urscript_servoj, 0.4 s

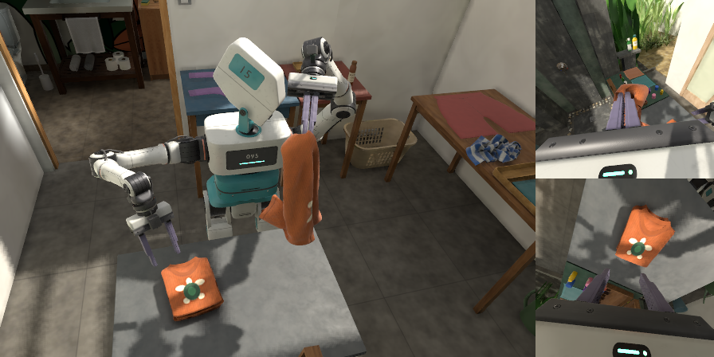R joints 119 75 -94 106 -79 86 -173, 479 -354 1071, 38 18 -91, -42 91 0, 70. L joints 147 15 -75 55 93 -90 29, 500 60 1517, 82 -29 -49, -34 -94 0, 3. Torso joints 323. Base. Camera 1205 -251 2069, -70 21 -68, 24 97 6
servoj([2.0735, 1.3113, -1.6375, 1.8461, -1.3808, 1.5067, -3.0122]) # right
rq_move(116) # right
servoj([2.5721, 0.2652, -1.3047, 0.9545, 1.6274, -1.5725, 0.5146]) # left
rq_move(248) # left
set_torso([0.323])
set_base([0.000, 0.000, 0.0000])

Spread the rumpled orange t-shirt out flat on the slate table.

servoj([2.5856, 0.2508, -1.2971, 0.9193, 1.6159, -1.5670, 0.4966]) # left
rq_move(252) # left
set_base([0.000, 0.000, -0.0004])
